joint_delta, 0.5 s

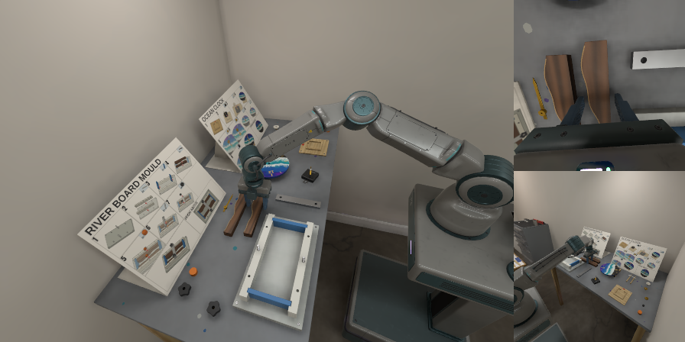R joints 10 65 52 68 130 -68 122, 688 165 24, 1 0 -100, -99 -16 -1, 56. Torso joints 520. Base. Camera 384 656 704, 38 -65 -66, -90 -43 -9

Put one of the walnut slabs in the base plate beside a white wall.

R499496501497502492498444 B500500500
